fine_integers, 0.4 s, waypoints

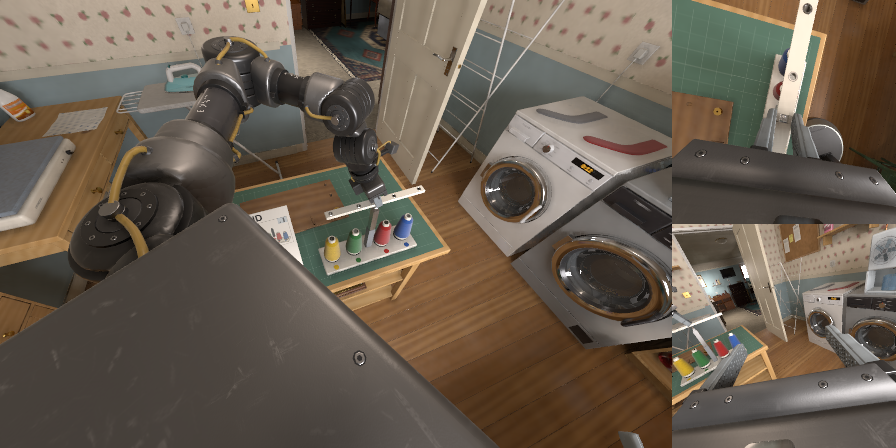R 371 -360 1104, 88 47 -7, 47 -88 0, 110. L 497 259 1071, 33 -17 -93, -47 -88 0, 22. Base. Head 43 54. Camera 103 50 1548, 43 40 -81, 68 -73 0
37105,-35977,110385,-20228,-5023,-18857,11000,49713,25908,107113,29093,-7193,5693,2167,0,0,0,7478,9452

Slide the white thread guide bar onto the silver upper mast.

37117,-35975,110383,-20227,-5023,-18857,11000,49759,25911,106250,29155,-7216,5594,977,-13,3,-4,7456,9454
